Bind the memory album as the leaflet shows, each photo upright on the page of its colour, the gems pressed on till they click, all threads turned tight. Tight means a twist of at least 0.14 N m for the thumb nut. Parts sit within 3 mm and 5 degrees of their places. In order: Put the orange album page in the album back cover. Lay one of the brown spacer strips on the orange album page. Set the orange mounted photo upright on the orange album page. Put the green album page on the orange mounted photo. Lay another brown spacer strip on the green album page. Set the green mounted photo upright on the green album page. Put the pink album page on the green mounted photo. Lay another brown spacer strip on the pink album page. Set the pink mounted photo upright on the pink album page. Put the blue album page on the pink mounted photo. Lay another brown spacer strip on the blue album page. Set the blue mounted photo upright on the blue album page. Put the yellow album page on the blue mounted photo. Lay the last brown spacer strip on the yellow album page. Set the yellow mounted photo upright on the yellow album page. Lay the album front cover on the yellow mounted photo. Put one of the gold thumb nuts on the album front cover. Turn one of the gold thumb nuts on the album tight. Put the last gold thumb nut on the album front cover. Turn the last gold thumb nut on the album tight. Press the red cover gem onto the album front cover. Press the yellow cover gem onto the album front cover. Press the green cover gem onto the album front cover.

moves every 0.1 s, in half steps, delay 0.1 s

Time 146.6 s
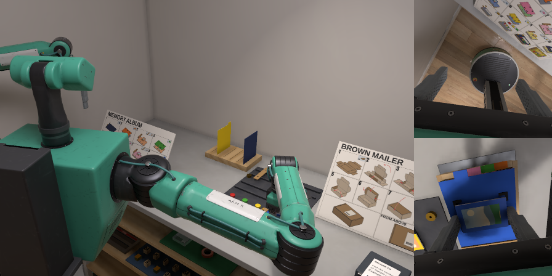C527 R556709500498600499439498421075e545650408 L369632578499600500597501478110e280590552

hold
hold
hold
hold
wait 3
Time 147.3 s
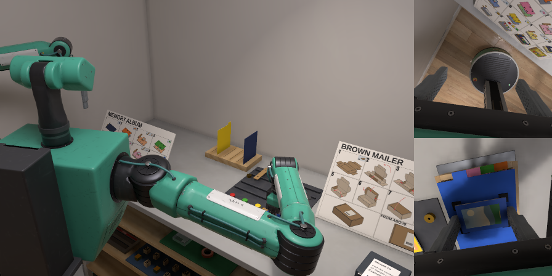C527 R556709500498600498439497421075e546649409 L369632578499600500597501478110e280590552

hold
R498500498
hold
R498502500
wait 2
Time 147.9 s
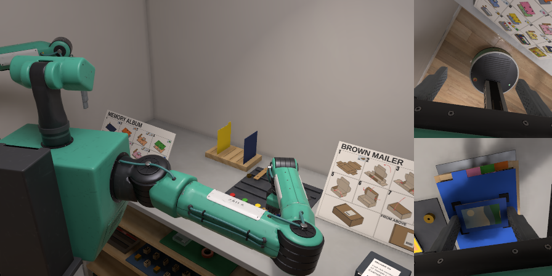C527 R556710500498600498439497421075e546649409 L369632578499600500597501478110e280590552

R498498498
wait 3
R498498498502500500510
R498498498502500500508
hold
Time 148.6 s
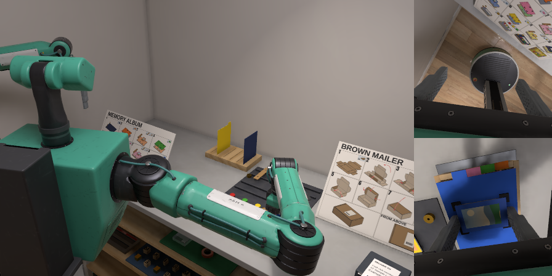C527 R555710500498600498439498421084e546649409 L369632578499600500597501478110e280590552

hold
hold
hold
R496488503
R495476509500498498460
